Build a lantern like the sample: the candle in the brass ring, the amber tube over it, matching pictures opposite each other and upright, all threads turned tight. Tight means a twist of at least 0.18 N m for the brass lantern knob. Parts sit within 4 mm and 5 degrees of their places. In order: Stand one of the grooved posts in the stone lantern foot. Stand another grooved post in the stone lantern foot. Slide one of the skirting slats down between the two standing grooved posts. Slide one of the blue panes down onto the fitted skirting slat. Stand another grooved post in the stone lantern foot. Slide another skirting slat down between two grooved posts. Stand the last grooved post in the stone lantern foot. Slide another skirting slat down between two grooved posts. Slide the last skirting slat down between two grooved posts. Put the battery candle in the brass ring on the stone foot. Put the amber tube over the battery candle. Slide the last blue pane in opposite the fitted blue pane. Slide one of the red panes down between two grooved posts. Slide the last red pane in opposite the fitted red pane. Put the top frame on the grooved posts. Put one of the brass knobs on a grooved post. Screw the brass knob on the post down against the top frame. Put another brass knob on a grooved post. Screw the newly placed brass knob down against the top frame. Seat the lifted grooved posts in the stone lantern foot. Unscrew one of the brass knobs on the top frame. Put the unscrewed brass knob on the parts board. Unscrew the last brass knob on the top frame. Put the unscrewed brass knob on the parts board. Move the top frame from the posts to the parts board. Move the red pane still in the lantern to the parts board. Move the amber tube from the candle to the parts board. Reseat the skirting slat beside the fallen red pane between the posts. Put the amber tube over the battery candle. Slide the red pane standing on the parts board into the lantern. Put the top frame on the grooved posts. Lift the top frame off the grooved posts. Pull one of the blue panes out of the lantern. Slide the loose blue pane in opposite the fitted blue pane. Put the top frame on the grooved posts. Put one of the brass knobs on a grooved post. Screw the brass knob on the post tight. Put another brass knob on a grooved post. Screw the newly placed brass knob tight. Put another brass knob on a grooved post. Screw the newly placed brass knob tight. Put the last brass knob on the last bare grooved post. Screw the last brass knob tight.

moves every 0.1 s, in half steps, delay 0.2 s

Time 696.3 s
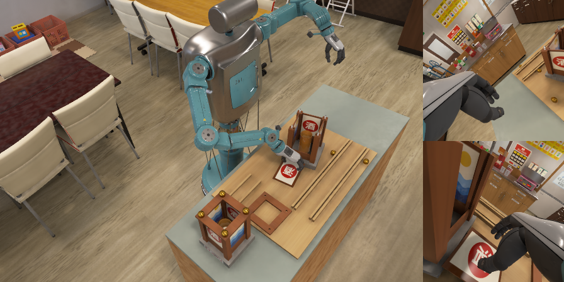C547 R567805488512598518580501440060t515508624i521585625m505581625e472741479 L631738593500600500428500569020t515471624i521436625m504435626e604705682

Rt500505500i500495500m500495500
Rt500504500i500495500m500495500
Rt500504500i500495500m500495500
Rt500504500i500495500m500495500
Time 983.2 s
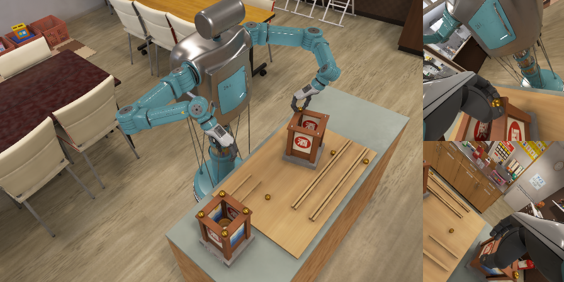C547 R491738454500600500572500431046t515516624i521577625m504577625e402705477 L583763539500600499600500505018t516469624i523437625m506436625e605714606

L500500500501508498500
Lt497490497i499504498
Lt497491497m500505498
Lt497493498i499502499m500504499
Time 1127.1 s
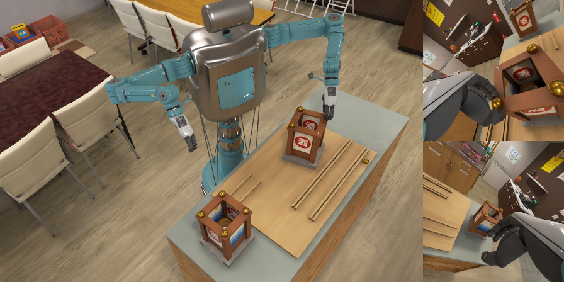C547 R455738469500600500541500409035t515522624i524572625m507571625e380704524 L609763525500600501497499600032t515477624i524430625m506429625e631703617

L501498498498422499500i500505500m500505500
L501498498t500496500i500499500m500503500
L502500501500520500500t500497499i500502499m500502499
L502502501502570501500t501491497i499505498m500504498
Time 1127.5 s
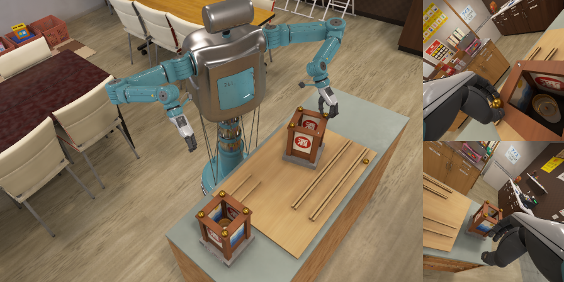C547 R455738469500600500541500409035t515522624i524572625m507571625e380705524 L609763525500600500439500579023t515472624i524435625m506434625e631705608

L501502503502594501500t501493498i499505499m500503499
L500500500500592500500t500495499
L500500500499586502500t499494499i499505499m500503499
L502500501499582502500t499491498m500504499
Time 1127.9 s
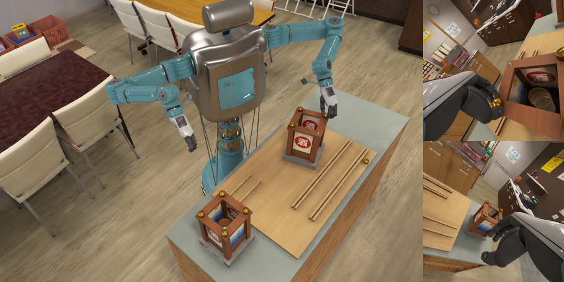C547 R455738469500600500541500409035t515522624i524572625m507571625e380705524 L609763525500600501464499593019t516470623i524435625m506436624e631706615

L503500499498582499500t500489497i499506498m500505498
L503500499498584499500t500488496i499507498
L501500498500590500500t500488496m500505498
L501500498500596500500e500500435
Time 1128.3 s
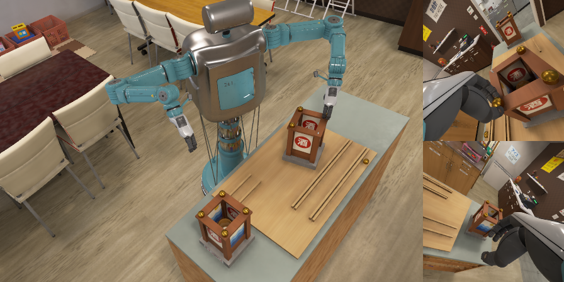C547 R455738469500600500541500409035t515522624i524572625m507571625e380705524 L610763525500600501532499595018t516469624i523436625m506437625e631706617

L501500498500604500500
L501500498500610500500
L501500498500612500500e482504394
L500500500501612498500
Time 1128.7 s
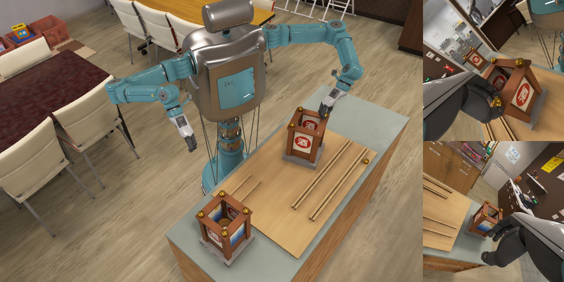C547 R455738469500600500541500409035t515522624i524572625m507571625e380704524 L610763525500600500585500552018t516469623i524436625m506437624e631707604

L500500500501614498500
L500500500501614498500e461496407
L500500500501614496500
L500500500501610496500e462486432
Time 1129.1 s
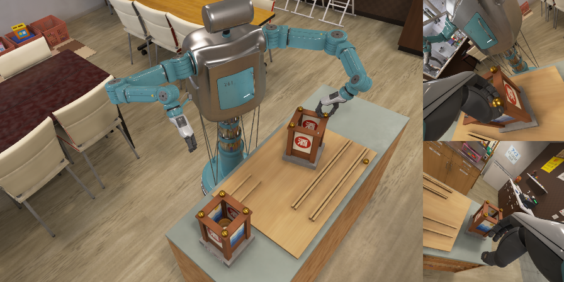C547 R455738469500600500541500409035t515522624i524572625m507571625e380705524 L610764524499600499596500474018t516468623i524436625m506436624e626708583

L500500500503576497500
L502498501501532498500t499489497i499508498m500506498
hold
hold
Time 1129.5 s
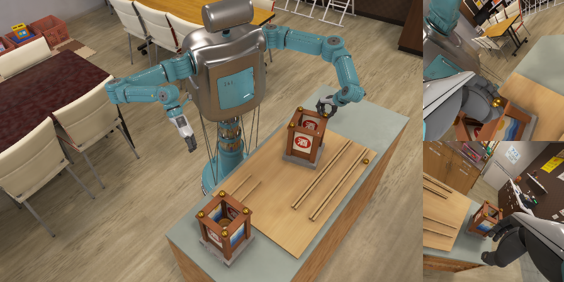C547 R455738469500600500541500409035t515522624i524572625m507571625e380704524 L609764524500600500555500416018t516468623i524436625m506436624e619706570

L501500498501496498500t500490497i499506498m500505498
L501500498501488498500t500496499i500502499m500502499
L502500501500452500500t501500500i500499500m500499500
L501500503500412500500t501501500i500498500e528502550
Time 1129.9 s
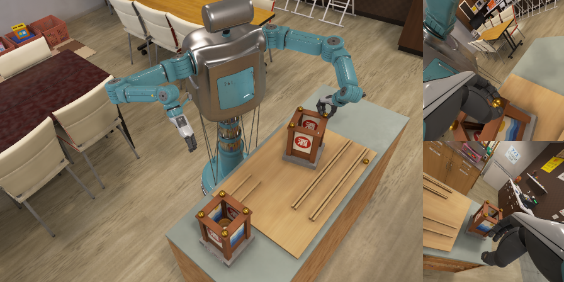C547 R455738469500600500541500409035t515522624i524572625m507571625e380704524 L609763524501600500553500415018t514469623i524436625m506436625e619706570

L501500503500392500500t501502500i500498500m500498500
L502498501500388500500t501502500i500498500m500498500
L502498501499388502500t501503500i500496500m500496500e537498598
L499500502497388501500
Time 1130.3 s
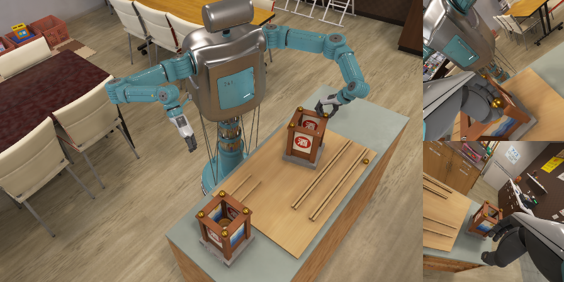C547 R455738469500600500541500409035t515522624i524572625m507571625e380704524 L610764524501600500589499454022t514471624i524434625m506435625e624707578

L499500502499388502500t500502500
L499498502499388502500t500502500m500498500e516492601
L500498500498396499500t500503500i500499500
L497498501498404499500
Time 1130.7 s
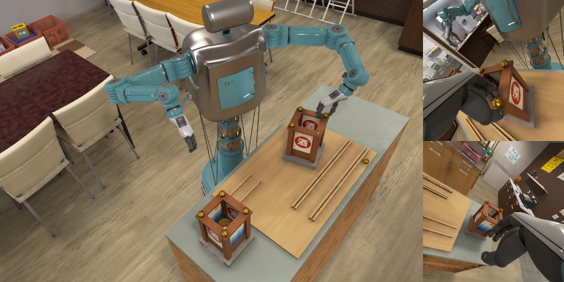C547 R455738469500600500541500409035t515522624i524572625m507571625e380704524 L610764525501600501594499534028t515474624i524431625m506431625e630707599

L497500501499410502500t500502501
L497500501499416502500
L497500501499418502500t500500501m500501501
L498500499500418500500t501497500m500501500
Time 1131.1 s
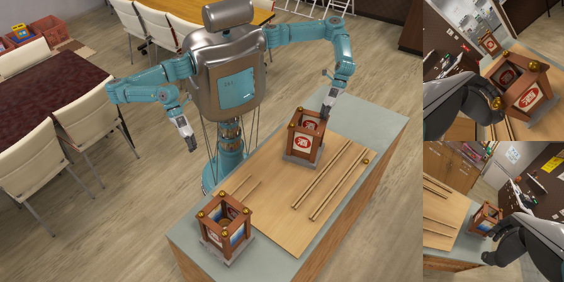C547 R455738469500600500541500409035t515522624i524572625m507571625e380705524 L610763525501600501548499588032t515476624i524430625m506430625e631705614

L498500499500418500500t500498500
L501498498498416499500t500497499m500501499
L501498498498406499500t501492498i499503500m500504499
L501498498498404499500t500495500i500504500m500504500
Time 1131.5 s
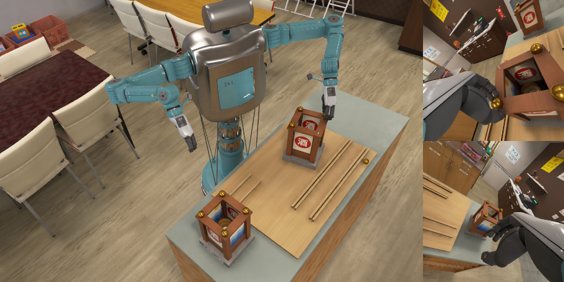C547 R455738469500600500541500409035t515522624i524572625m507571625e380705524 L609764525500600501491498600030t515475624i524430625m506431625e631705617

L499500497498438499500t500498501
L501500498500486500500t499504501i500504500m500503501
L502502501502542501500t500501500i500501500m500499500
L502502501502584501500t500495499m500501500
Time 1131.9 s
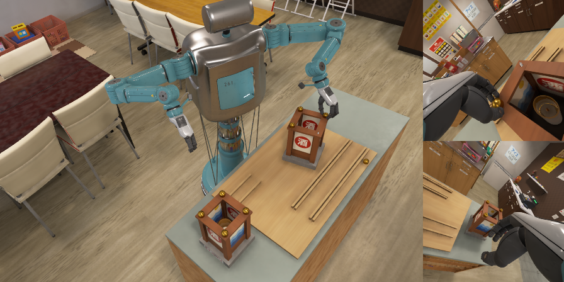C547 R455738469500600500541500409035t515522624i524572625m507571625e380705524 L609763525500600500437500577023t515471624i524433625m506434625e631705607

L501500503500594500500t501489497i499503499m500504498
L502498501497588501500t501487497i499505499m500506498
L501500498499584502500t501487496i499506498m500506497
L501500498500584500500t501486496i499508498m500506498
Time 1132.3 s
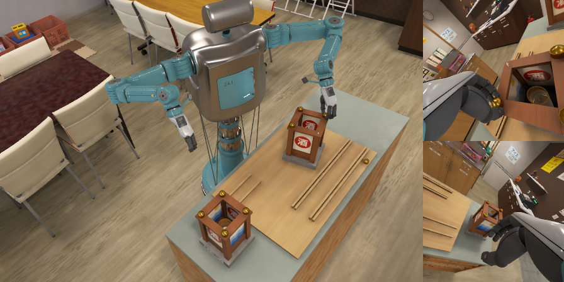C547 R455738469500600500541500409035t515522624i524572625m507571625e380705524 L609764525500600501479499598020t515469624i524434625m506435625e631706616

L501498498498584499500
L501498498498586499500
L501498498500592500500i499508498m499506498
L499498497500598500500t500486496e498502428
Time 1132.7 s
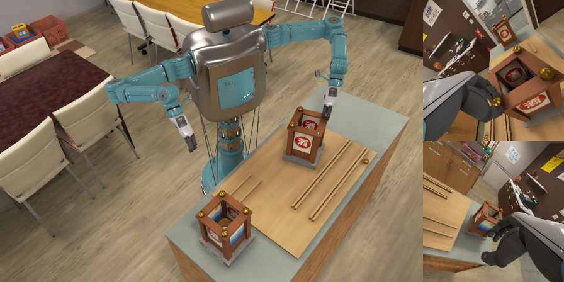C547 R455738469500600500541500409035t515522624i524572625m507571625e380705524 L610764525500600501539499592018t516468624i524435625m507436624e631706616

L498500499499604502500
L498500499500610500500
L498500499500612500500t500488496e479502395
L500500500500614500500
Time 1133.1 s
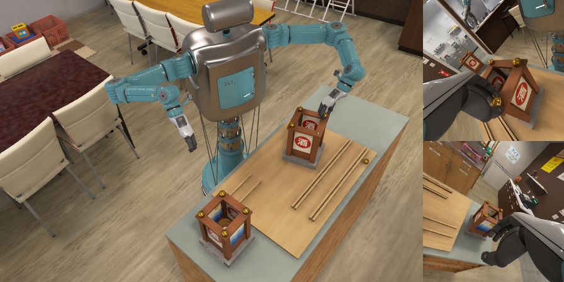C547 R455738469500600500541500409035t515522624i524572625m507571625e380704524 L610763525500600501589500545017t516467624i524434625m506437625e631708602

L500500500501614498500t499489496i499508498m500504498
L499500502501612498500t499489497i499507498e461494414
L499498502501612498500i499508498
L500498500501598498500t499493498i499505499m500503499e467478446
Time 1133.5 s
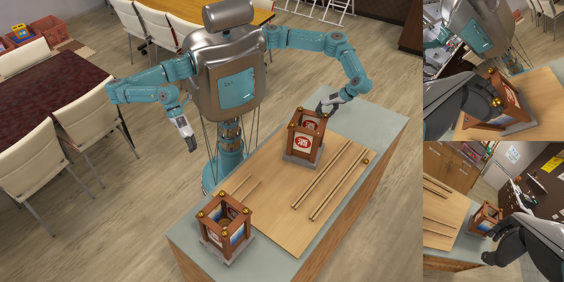C547 R455738469500600500541500409035t515522624i524572625m507571625e380705524 L610764524500600500594500465017t516468624i524434625m506437624e625709581

L500500500501554498500t500498499i500501500m500501500
L501500503501502498500t499500500i500499500m500499500
L503500503500446500500t499501500i500498500m500498500
L504500501500406500500t499501500i500497500m500497500e530502550
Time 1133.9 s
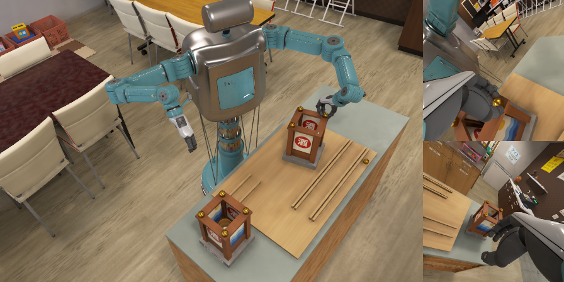C547 R455738469500600500541500409035t515522624i524572625m507571625e380704524 L609763524500600500554500416018t517468624i524434625m505437624e619705570

L502500501500390500500t500502500i500497500m500497500
L499500502500386500500t500506500i500496500m501495500
L499498502497386501500t500506500i500498500m501495500e538496601
L499498502497386501500m501497501
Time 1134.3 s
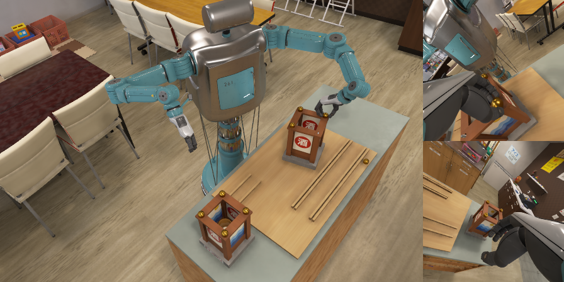C547 R455738469500600500541500409035t515522624i524572625m507571625e380705524 L610764524501600501590499457023t515471624i524431625m505434625e624706579

L500498500499386502500
L500500500499388502500t500501500
L500498500497396501500e508490589
L499500502497402501500
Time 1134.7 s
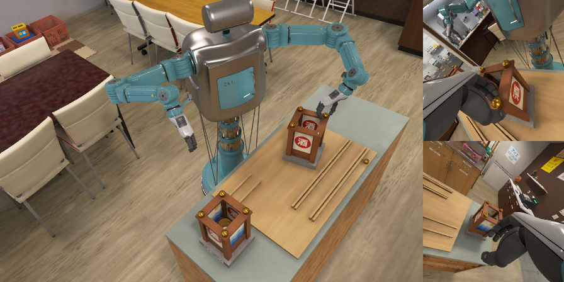C547 R455738469501600500541500409035t515522624i524572625m507571625e380704524 L610764525501600501593498537032t515476624i524429625m506429625e630706599

L497500501497410501500
L497498501499416502500
L498500499499420502500
L498500499499418502500
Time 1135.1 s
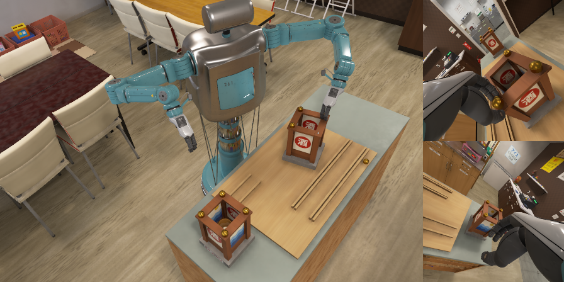C547 R455738469500600500541500409035t515522624i524572625m507571625e380705524 L610764525501600501546499589032t515477624i524429625m506429625e631704615

L498500499500418500500
L501498498498430499500e500514485
L501498496498460499500
hold
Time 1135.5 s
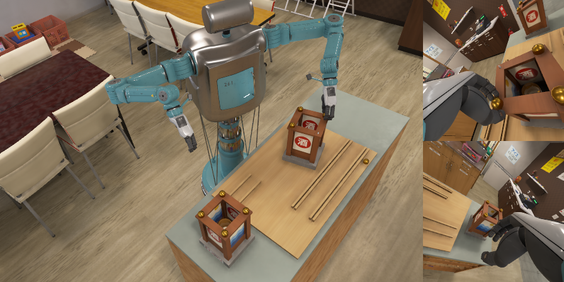C547 R455738469500600500541500409035t515522624i524572625m507571625e380705524 L609764525500600501488499599032t515477624i524429625m506429625e631704617

L502500501500498500500
hold
Lt500496500i500504500m500505500
Li500505500
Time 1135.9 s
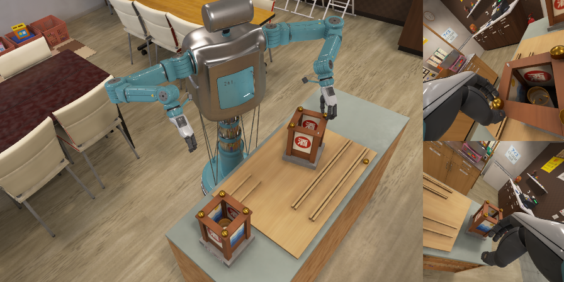C547 R455738469500600500541500409035t515522624i524572625m507571625e380704524 L609763525500600501471499596032t515477624i524429625m506429625e631706615

Lt500496500i500505500m500505500
Lt500496500i500505500m500505500
Lt500496500i500505500m500505500
L500498500i500505500m500506500
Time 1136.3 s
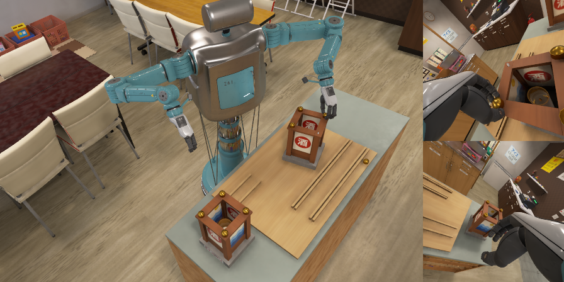C547 R455738469500600500541500409035t515522624i524572625m507571625e380704524 L609763525500600500471499596024t515473624i524434625m506435625e631706615

Lt500497499i500502499m500502499
Lt501485495i499507497m500507496
Lt503474490i498512495m499512493
Lt503471488i497514495m499514493
L500498500498504499500i497515495m499515494
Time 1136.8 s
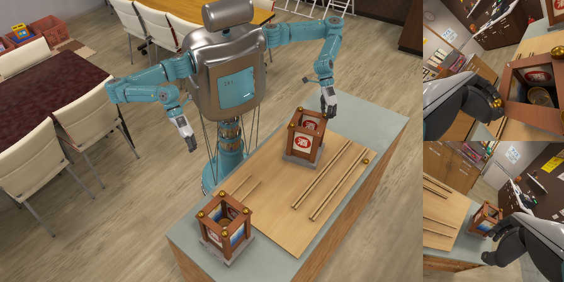C547 R455738469500600500541500409035t515522624i524572625m507571625e380704524 L609763525500600501471499596018t515470624i524437625m507437625e631706615

L500498500498512499500
L500498500500520500500
L500498500500522500500t504478492i498513496m499512495
L498498499500522500500t503481494i498511497m500510496
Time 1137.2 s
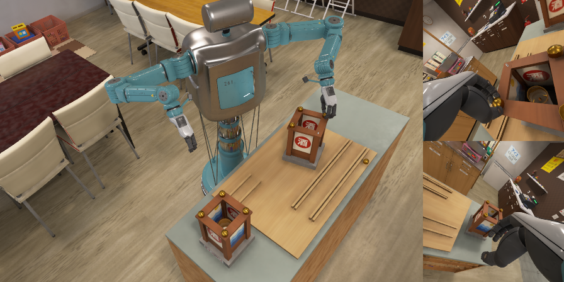C547 R455738469500600500541500409035t515522624i524572625m507571625e380704524 L609763525500600500477500597016t515469623i524437625m506438625e631706616

L498498499500524500500m500509496
L500500500500520500500t501481494
L498500499499512502500
Lt499478492i499514496m499509496
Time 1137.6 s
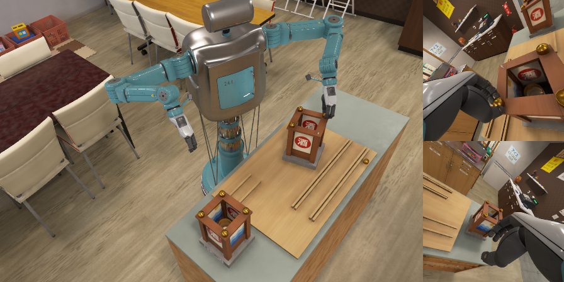C547 R455738469500600500541500409035t515522624i524572625m507571625e380704524 L610763525500600500493500600017t518469624i523436626m506439625e631706618

Lt499475490i498515495m499510495
Lt499472488i498516494m500512494
L498500499500504500500m500511494
L498500499501512498500
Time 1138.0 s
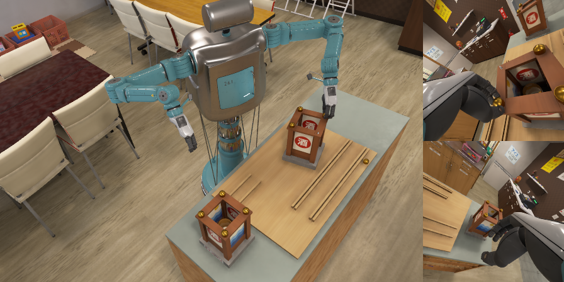C547 R455738469500600500541500409035t515522624i524572625m507571625e380704524 L610763525499600499496500600016t518469624i523436626m505440625e631706618

L498500499502520501500
L498500499502524501500
L498500499500520500500
L497498501500512500500
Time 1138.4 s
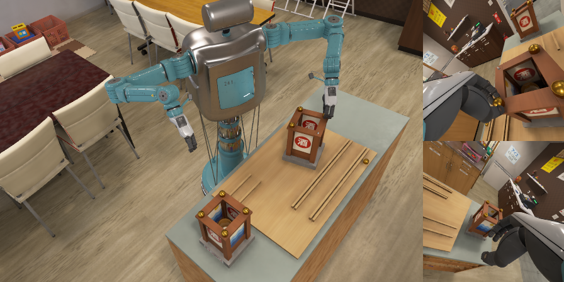C547 R455738469500600500541500409035t515522624i524572625m507571625e380704524 L610763525499600500506500600016t518469624i524437625m506440625e631706618

L497500501500504500500t498473489m500511495
hold
hold
L500500500500510500500
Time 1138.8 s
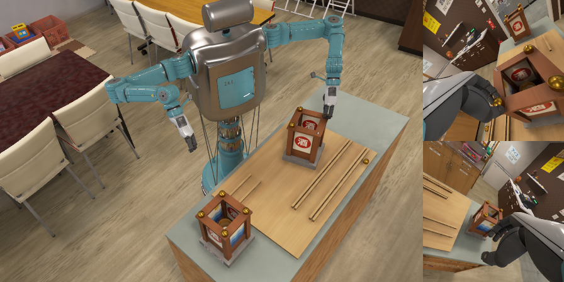C547 R455738469500600500541500409035t515522624i524572625m507571625e380704524 L610763525500600500514500599016t517469624i524437625m506440625e631706618

L500500500500520500500
L500500500502524501500
L498500499502522501500
L497500501500514500500t497473489
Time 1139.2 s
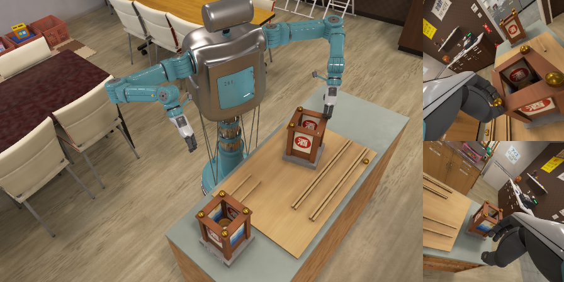C547 R455738469500600500541500409035t515522624i524572625m507571625e380704524 L610763525500600499522501597016t517469624i524436625m506440625e631706618

hold
hold
hold
hold
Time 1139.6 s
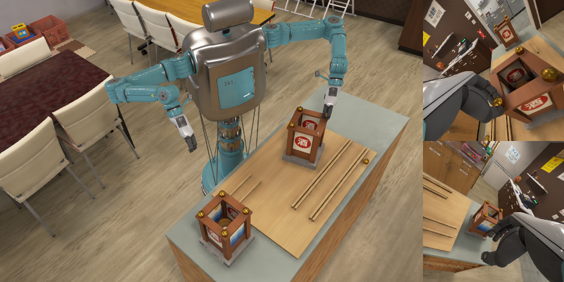C547 R455738469500600500541500409035t515522624i524572625m507571625e380704524 L610763525499600499530501595015t516468624i524436625m506440625e631706618

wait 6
L497500501503512499500
L497500501503522499500
L500500500500524500500
L499500502500522500500
L499500502500516500500
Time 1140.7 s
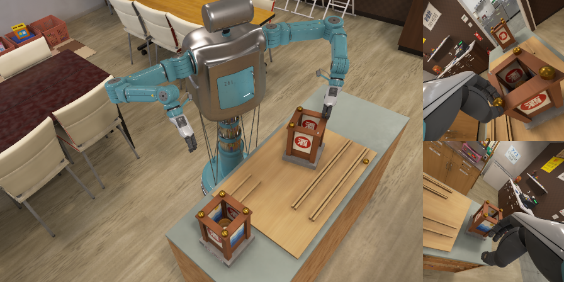C547 R455738469500600500541500409035t515522624i524572625m507571625e380704524 L610763525500600500537500593015t515468624i524436625m506440625e631706617

hold
hold
Li498517494m500509496
hold
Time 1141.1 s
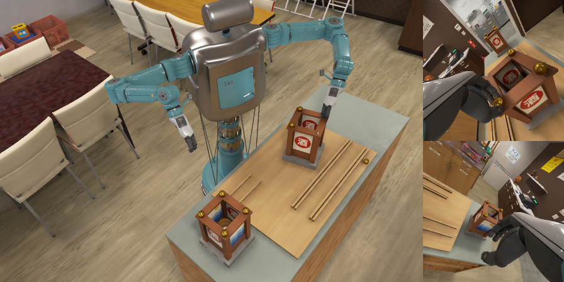C547 R455738469500600500541500409035t515522624i524572625m507571625e380704524 L610763525499600499547501589015t515468624i524436625m506441625e631707616

hold
hold
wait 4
L497500501503508499500
L499500502503514499500
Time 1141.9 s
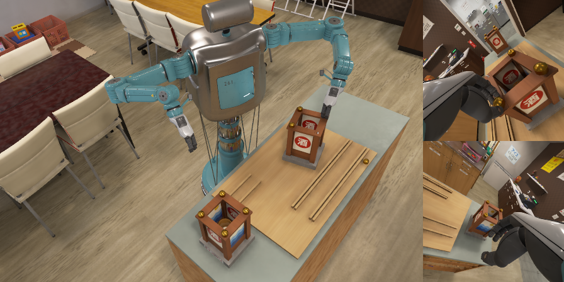C547 R455738469500600500541500409035t515522624i524572625m507571625e380704524 L610763525499600499546501589015t515468624i524436625m506440625e631707616

L499500502500512500500
L499500502500506500500
hold
hold
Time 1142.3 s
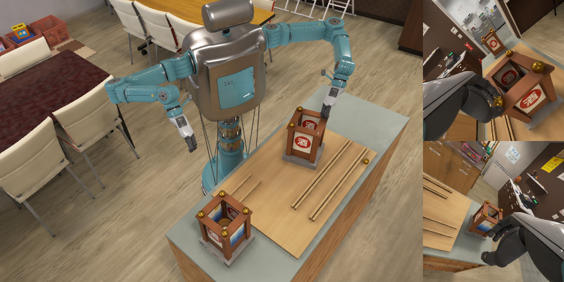C547 R455738469500600500541500409035t515522624i524572625m507571625e380704524 L610763524500600500552500585015t515468624i524436625m506441625e631707615

hold
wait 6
L499500502503510499500
L499500502502516501500
L499500502500512500500
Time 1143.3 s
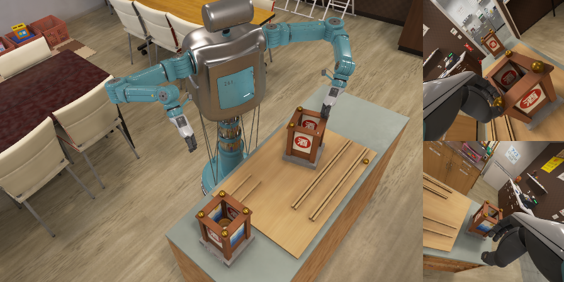C547 R455738469500600500541500409035t515522624i524572625m507571625e380704524 L610763525500600500553500585015t515468624i524436625m506440625e631707615

Li497518493m500508496
hold
hold
hold
hold
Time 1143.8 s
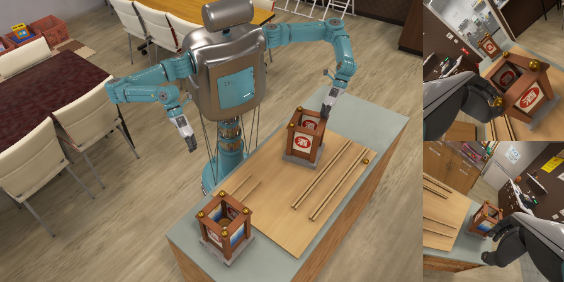C547 R455738469500600500541500409035t515522624i524572625m507571625e380704524 L610763524500600500558501581015t515468624i523436625m506441625e631707613

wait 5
L499500502502510501500e501492492
L499500502502516501500
L499500502501512498500
hold
L499500504
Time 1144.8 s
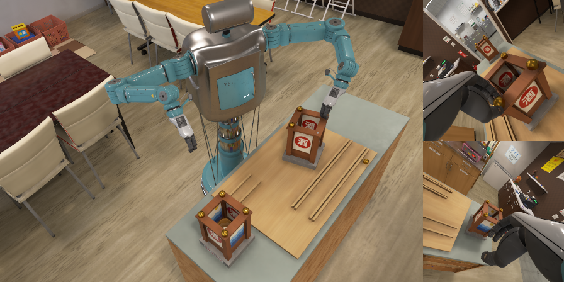C547 R455738469500600500541500409035t515522624i524572625m507571625e380705524 L610763524499600500563500578015t515468624i523436625m506441625e631706612

L499500504502502501500
hold
hold
hold
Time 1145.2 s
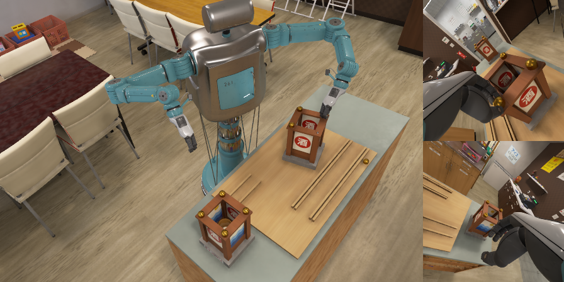C547 R455738469500600500541500409035t515522624i524572625m507571625e380705524 L610763524500600500564500577015t516468624i523435625m506441625e631706612

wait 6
Lt498480493i499515495m500506498
Lt499493498i500505499m500502499
Lt500501500i500499500m500499500
Lt500501500i499499500m500498500
L499502502t500502500i499499500m500498500
Lt500502500i500498500m500498500
Lt500505500i500495500m500493500
Lt499507500i500493499m500489500
